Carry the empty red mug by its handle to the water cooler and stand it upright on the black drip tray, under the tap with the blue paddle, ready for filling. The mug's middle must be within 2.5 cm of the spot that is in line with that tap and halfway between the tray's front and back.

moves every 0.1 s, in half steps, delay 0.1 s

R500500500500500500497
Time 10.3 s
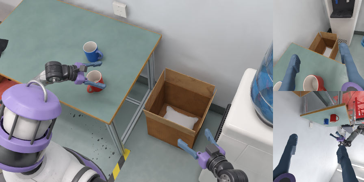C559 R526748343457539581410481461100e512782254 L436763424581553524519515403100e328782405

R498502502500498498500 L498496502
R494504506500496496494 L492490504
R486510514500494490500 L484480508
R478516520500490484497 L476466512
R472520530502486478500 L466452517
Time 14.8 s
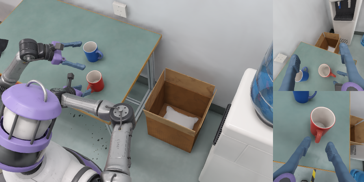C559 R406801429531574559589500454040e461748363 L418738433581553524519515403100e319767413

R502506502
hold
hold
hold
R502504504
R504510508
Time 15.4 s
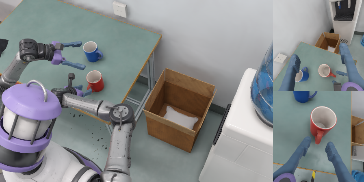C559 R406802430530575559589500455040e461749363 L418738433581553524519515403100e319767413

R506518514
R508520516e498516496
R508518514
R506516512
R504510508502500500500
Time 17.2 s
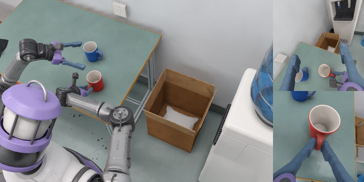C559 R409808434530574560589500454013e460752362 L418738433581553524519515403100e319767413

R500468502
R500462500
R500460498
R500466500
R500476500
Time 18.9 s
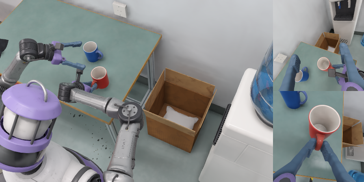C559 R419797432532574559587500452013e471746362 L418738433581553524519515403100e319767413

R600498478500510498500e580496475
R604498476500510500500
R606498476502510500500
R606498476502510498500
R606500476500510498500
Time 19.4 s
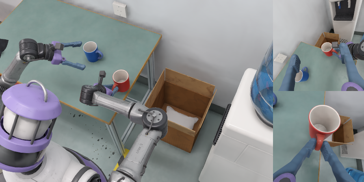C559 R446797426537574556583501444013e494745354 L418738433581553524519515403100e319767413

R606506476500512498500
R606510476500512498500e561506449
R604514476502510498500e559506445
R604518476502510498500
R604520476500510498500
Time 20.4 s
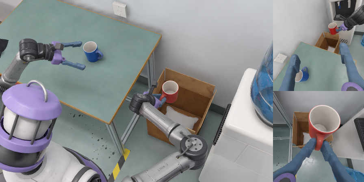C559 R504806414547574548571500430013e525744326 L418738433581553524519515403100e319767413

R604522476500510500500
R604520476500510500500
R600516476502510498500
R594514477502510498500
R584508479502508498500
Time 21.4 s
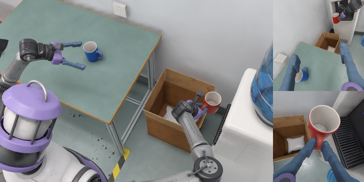C559 R551814403554574541560500420013e533744307 L418738433581553524519515403100e319767413

hold
R502498500
hold
hold
R506498498
R514500498
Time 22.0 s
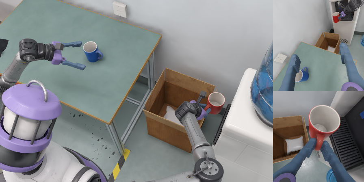C559 R554814403555573540559500420013e534744306 L418738433581553524519515403100e319767413

R528502496
R538502491
R550504487
R560504485
R560502483502502498500
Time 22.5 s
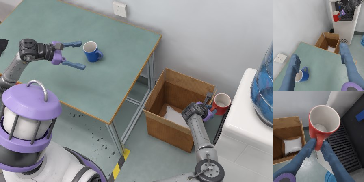C559 R563815401554573541560500420013e534744304 L418738433581553524519515403100e319767413

R552502481
R540500481
R532500483502500500500
R524502488
R518506492
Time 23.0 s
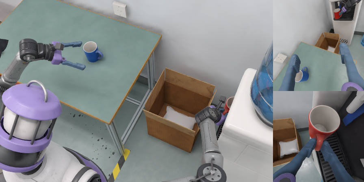C559 R576817396554573541559501419013e535744301 L418738433581553524519515403100e319767413

R510508494500500498500
R504508498
hold
hold
hold
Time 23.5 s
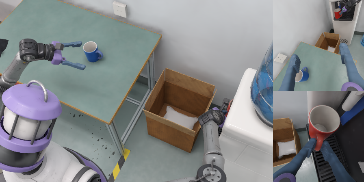C559 R579819395555573541559501419013e535745301 L418738433581553524519515403100e319767413

R500500500500500500525
hold
hold
hold
hold
hold
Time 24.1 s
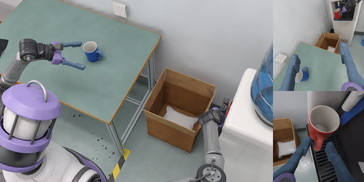C559 R579818395555573541559501419038e535745301 L418738433581553524519515403100e319767413

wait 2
R498498498
R494494496
R486488494
R478480494
R468474495
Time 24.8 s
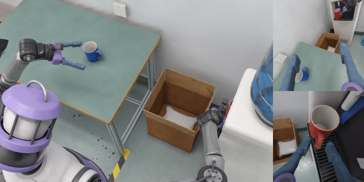C559 R576817394555573541559501419038e535744299 L418738433581553524519515403100e319767413

R454470497
R440468501
R430466505
R428466505500500500540
R432466505500500500540
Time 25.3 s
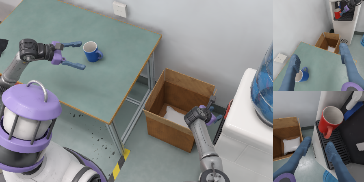C559 R561808394555573541559501419038e537741296 L418738433581553524519515403100e319767413

R442472503500500502540
R452478505498500502540e500486510
R466484503498500500525
R478488502
R488494500
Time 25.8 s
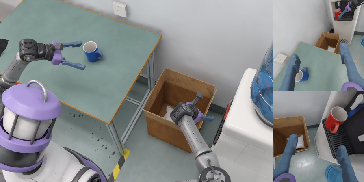C559 R548801395555573541559501420100e537739297 L418738433581553524519515403100e319767413

hold
hold
hold
hold
hold
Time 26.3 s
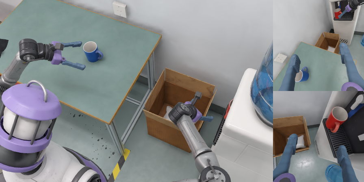C559 R547801395554573541559501420100e537738298 L418738433581553524519515403100e319767413

hold
hold
hold
hold
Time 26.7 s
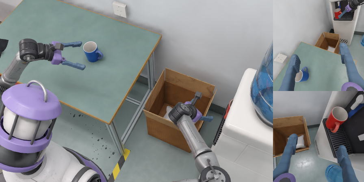C559 R547801395554573541559501420100e537738298 L418738433581553524519515403100e319767413

hold
hold
hold
hold
hold
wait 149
done
